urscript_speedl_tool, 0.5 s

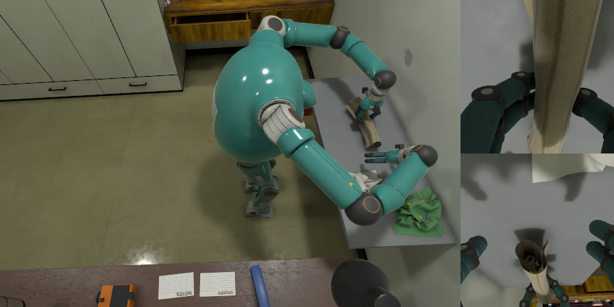R 573 930 542, -1 87 50, -100 0 -2, 101, tips 0 -60 145, 12 58 147, -12 58 146. L 553 946 751, 0 100 -2, 99 1 11, 12, tips 0 31 145, 12 3 145, -12 2 145. Base. Camera 1840, -4 85 53, 100 5 0

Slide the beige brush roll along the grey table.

speedl(in_tool([0.000, 0.000, 0.000, 0.00, 0.00, 0.00]), a=5) # right
rq_move(52) # right
set_thumb([0.000, 0.000, 0.000]) # right
set_index([0.000, 0.000, 0.000]) # right
set_middle([0.000, 0.000, 0.000]) # right
speedl(in_tool([0.001, 0.001, -0.015, 0.00, 0.00, 0.00]), a=5) # left
rq_move(255) # left
set_thumb([0.000, 0.000, 0.000]) # left
set_index([0.000, 0.000, 0.000]) # left
set_middle([0.000, 0.000, 0.000]) # left
set_base([0.000, 0.000, 0.000])
